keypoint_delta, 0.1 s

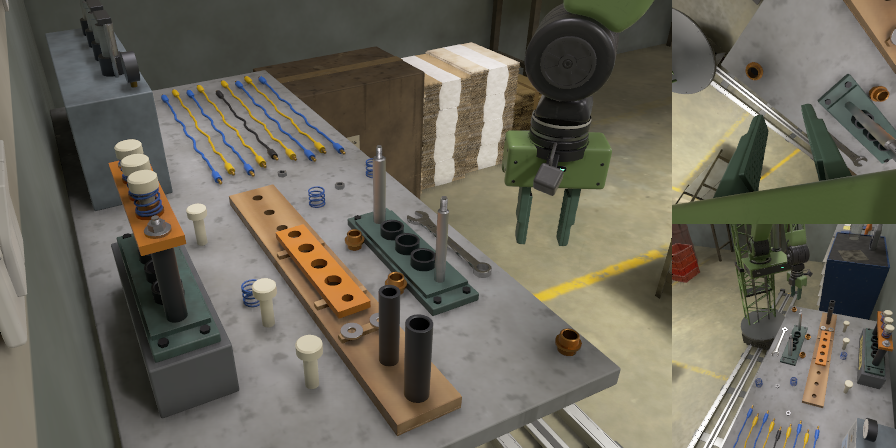R 240 452 665, -1 100 0, -99 -1 13, 39. Base. Camera 600, -2 53 85, 100 4 0

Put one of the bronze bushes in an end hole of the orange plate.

R525536474501500495502500501 B500500500
